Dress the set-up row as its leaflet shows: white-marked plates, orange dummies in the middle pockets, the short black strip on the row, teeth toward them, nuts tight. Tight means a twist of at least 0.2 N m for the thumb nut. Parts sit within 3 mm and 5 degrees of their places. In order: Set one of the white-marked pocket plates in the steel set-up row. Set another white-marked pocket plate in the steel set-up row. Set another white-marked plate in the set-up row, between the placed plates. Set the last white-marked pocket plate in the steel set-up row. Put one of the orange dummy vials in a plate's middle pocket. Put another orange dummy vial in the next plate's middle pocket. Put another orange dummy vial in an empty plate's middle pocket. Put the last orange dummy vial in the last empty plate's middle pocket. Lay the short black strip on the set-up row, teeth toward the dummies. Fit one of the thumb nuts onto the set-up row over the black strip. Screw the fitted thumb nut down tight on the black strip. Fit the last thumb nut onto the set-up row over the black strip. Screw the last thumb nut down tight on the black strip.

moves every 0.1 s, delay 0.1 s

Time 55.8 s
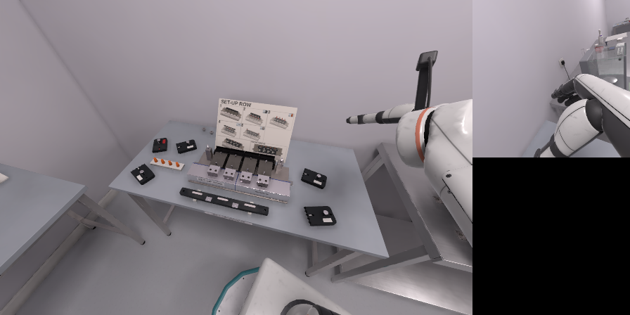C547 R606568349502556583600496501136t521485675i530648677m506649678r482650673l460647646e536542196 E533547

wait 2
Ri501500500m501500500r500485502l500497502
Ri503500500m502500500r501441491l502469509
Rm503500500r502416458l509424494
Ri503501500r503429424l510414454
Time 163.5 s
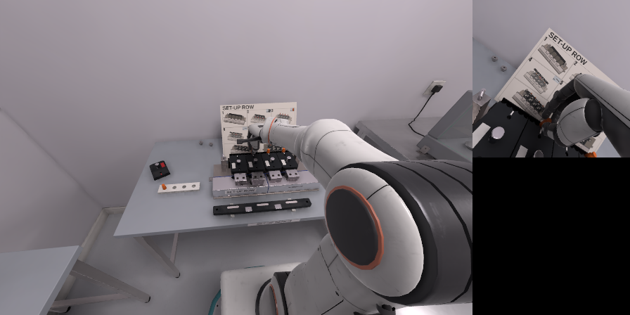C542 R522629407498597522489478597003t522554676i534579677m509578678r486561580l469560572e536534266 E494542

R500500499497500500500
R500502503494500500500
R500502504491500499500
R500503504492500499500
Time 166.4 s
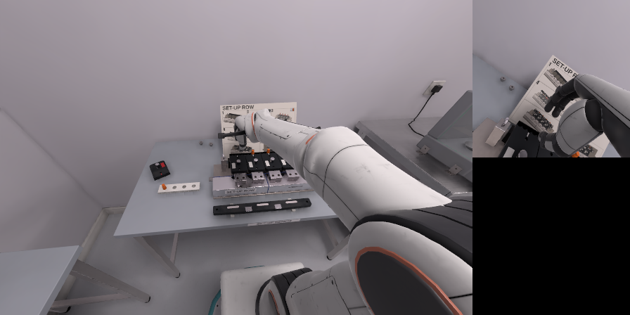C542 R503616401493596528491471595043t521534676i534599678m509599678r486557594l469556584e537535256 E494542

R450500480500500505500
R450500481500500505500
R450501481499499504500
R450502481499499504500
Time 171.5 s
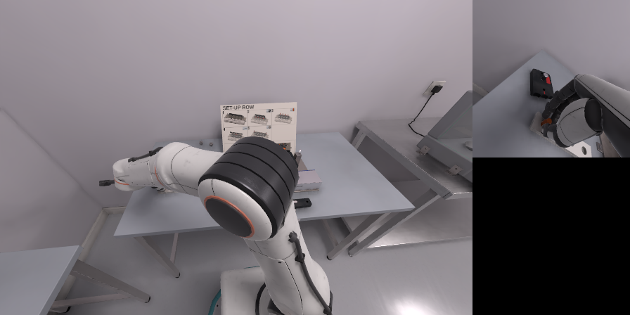C542 R417650368500600509490491599006t521551677i534579678m509579678r486557594l470555584e505542282 E494542

R501474499t501510497i499494498m500495498r500500496l501501496
R501467499r500500496l501501496
R501469499t501511497i498493498m500496499r500500496
R501475500r500501496l500501497
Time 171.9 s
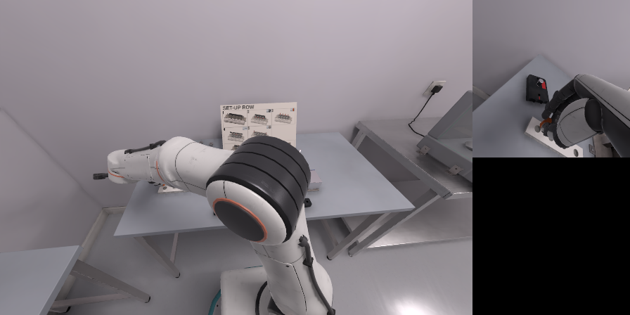C542 R417640368499600509491491599003t522553676i534579678m509576677r486557588l470556579e508541280 E494542

R501487500r500501496l500501497
Rt501510497r499501496l500501497
Rt500509497i499494498m500497499r499501496l500501497
Rt500508497i499495498m500498499
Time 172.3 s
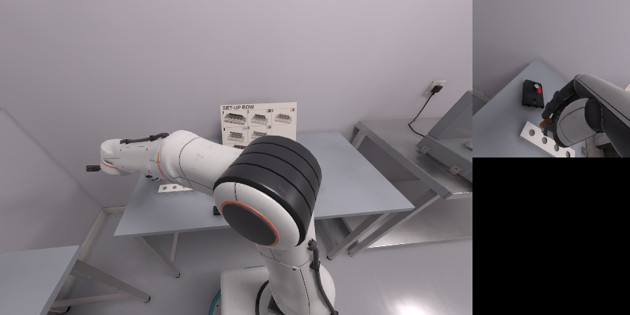C542 R417634368499600509491491599003t522553676i533579678m509576677r486558583l470558575e510540279 E494542

R502498500t500506498r500502498l500501498
R506496502m500498499l500501499
R512492504t500507498r500502499
R521486508501500501500t500509497r499502499
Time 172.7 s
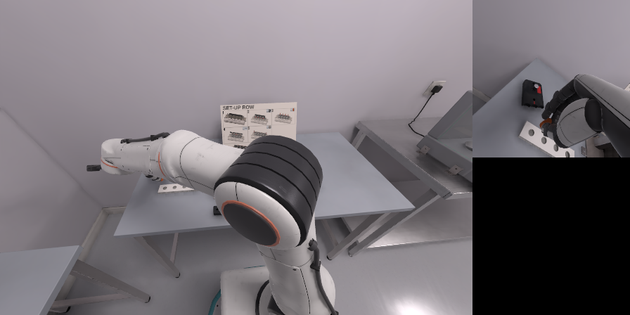C542 R418633368500600509490491599004t522553676i534579677m509576677r486559580l469559573e510540278 E494542

R528481512i499495498
R536477515502500500500
R542474518m500497499
R544473518502501500500t500509497i499494498
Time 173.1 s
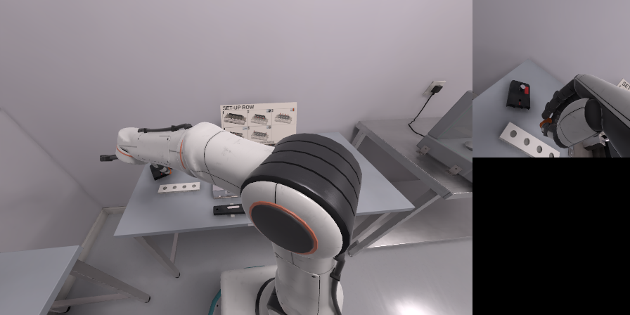C542 R429626373499599511490489599003t522553676i534579677m509577677r485561580l469559572e519537275 E494542

R544473519502501500500t500510497
R544477518502500500500
R547481520503500499500
R549487520503500499500
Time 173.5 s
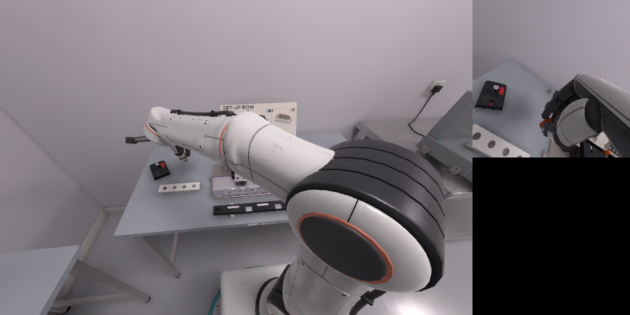C542 R448615382498599513490487599003t521553676i534578677m509577677r485561580l469559572e529535269 E494542

R549492521503500500500
R549496521t500509497
R550498521502501500500
R550501521503501499500
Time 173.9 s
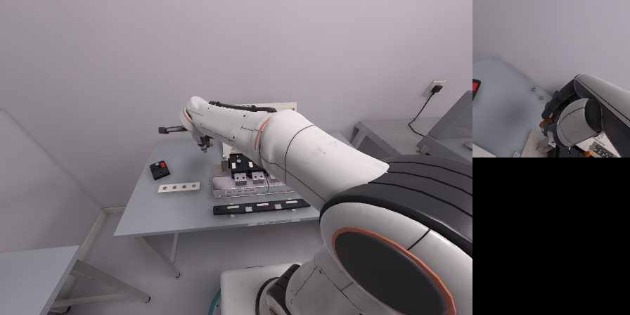C542 R469611391498599516490484598003t521553676i534578677m509577677r485561580l469559572e535534264 E494542

R547505520503500499500
R544512519503500500500
R540519517503501500500
R532525513
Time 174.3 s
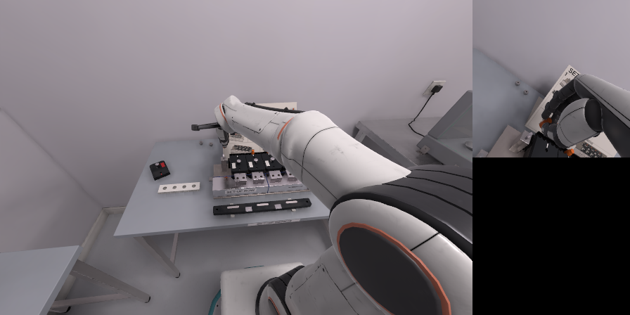C542 R489614401497598519490480598003t521553676i534578677m509577677r485561580l469559572e536534262 E494542

R526527510502501499500
R517521506
R510514503501500500500
R504506501
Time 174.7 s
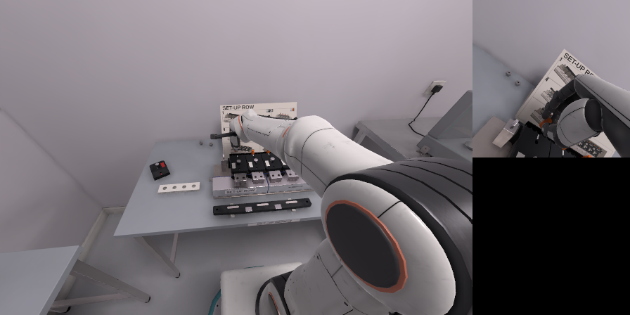C542 R501624406498598522491478597003t521553676i534578677m509577677r485561580l469559572e535534266 E494542

R502501500t500507499i498495499m500498499
Rt500506499
Rt500505499i499496499
Rt500504499i499497499m500499500
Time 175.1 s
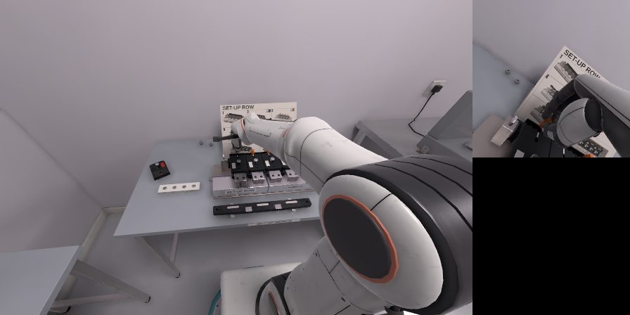C542 R502626406497598522490478597004t521553676i534578678m509577677r485561580l469559572e535534266 E494542

R500503500t500503499i500498499m501500500r500500501l501499501
R500506500t500502499r500499503l501499502
R500506499r500499504l501499503
R501504499r500499504l501499503
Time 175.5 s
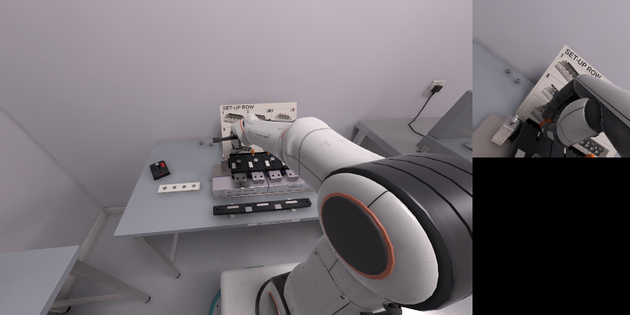C542 R502628406498598522490478597005t521552676i534579678m509577678r486560581l469559573e535534267 E494542

Rm499500500l501499503
R501501499t500503499i499497499
R501500497t500504499m499499500l501500500
R501500495r500500498
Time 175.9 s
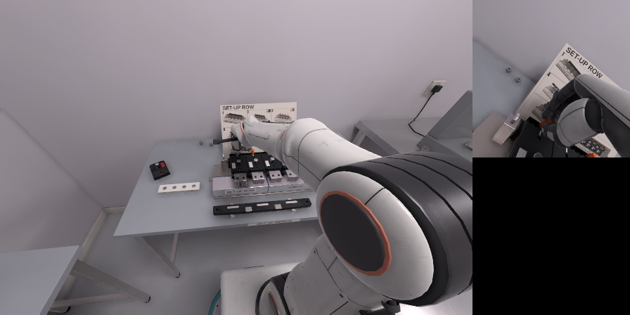C542 R502629406498598522490478597005t521552676i534579678m509577678r486559585l470557577e535534267 E494542

R501499496499500500500t501505499m500499499l500501498
R501500500497500499500i499496499r500501497l500501498
R501501503494500499500l500501498
R500502504492500499500r500501498
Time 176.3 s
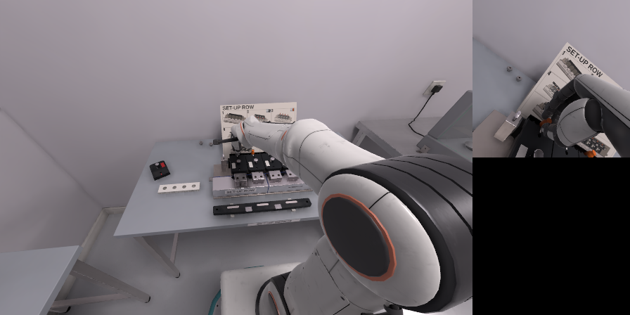C542 R502629405498598520490480597004t521553676i534579678m508577677r486560583l469558575e535534267 E494542

R500503504492500500500
R500504503494500500500t500504499
R500504501
R500504500
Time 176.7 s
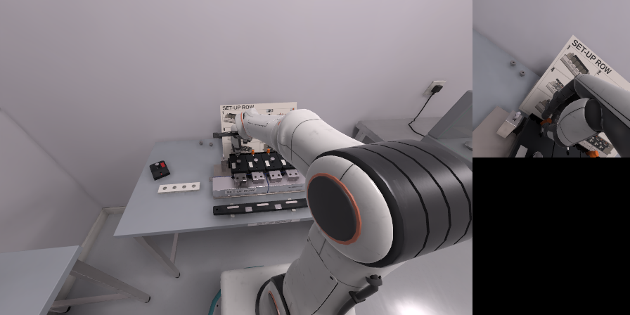C542 R502631406499600509490491599004t521552676i534578678m508577677r486560582l469559574e533535273 E494542

Rm500499500
Rr500500501
Rl501500501
Rt501503499
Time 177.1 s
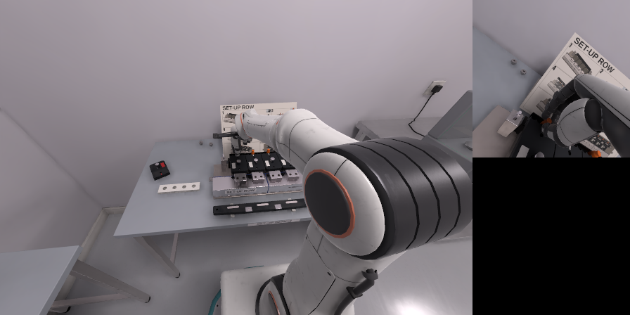C542 R502632406499600509490491599004t521552676i534578678m508577678r486560582l469559574e533535274 E494542

hold
hold
R500499499
hold
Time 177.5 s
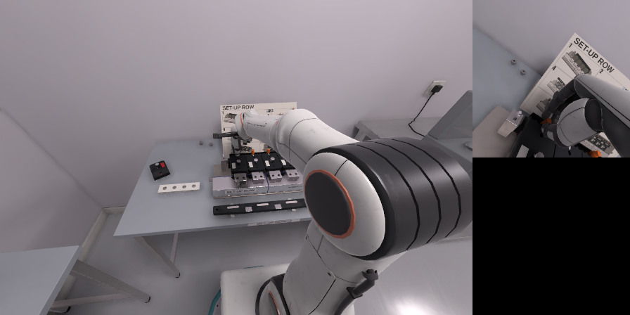C542 R502632406499600509490491599004t521552676i534578678m508577678r486560583l469559575e533535274 E494542

hold
Ri499497499
Rt500501500i500499500
R500498499t500499500i500501500m500501500
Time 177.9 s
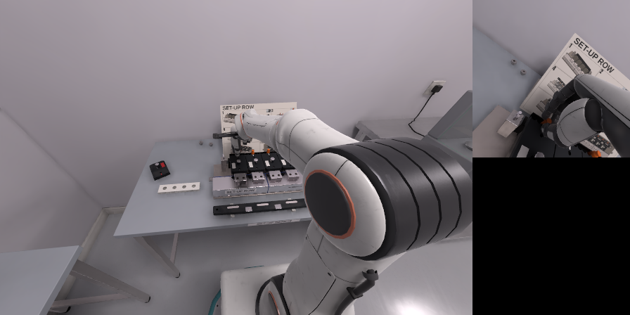C542 R502632406499600509490491599004t521552676i534578678m508577678r486560583l469559575e533535274 E494542

Rt500498500i500501500m500502500
Rt500498500i500502500m500503500
R501498499t500497500i500502500m500503500
R501495499t500495500i500507500m500507500r500499502l500499502
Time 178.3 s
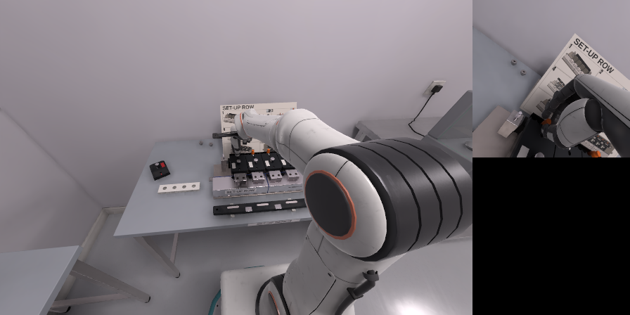C542 R501632406499600509490491599009t521550676i534580678m508579677r486560583l469559575e533535274 E494542

R501490499t500489500i500512500m500513500r500500504l500500504
R501483499t500485500i500516500m500517500r499501505l499500504
R501478499t500483500i500517500m500518501r499501505l500500504
R501479499t500482500i500517500m500518501r500500503
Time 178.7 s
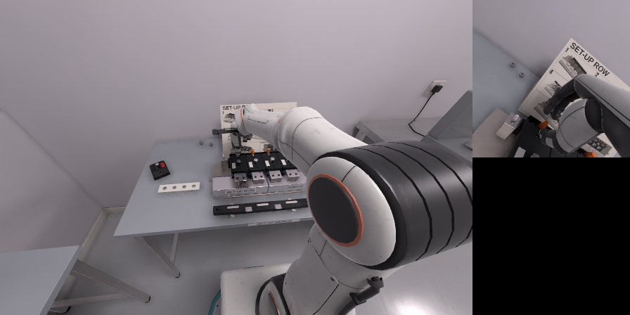C542 R502627406499600509490491599037t521537676i534595678m508595677r486561587l469558579e534535272 E494542

R500482500i500513500m500513500r500500502l501500502
R500488500r500499502l501499502
R500491499
R501495499
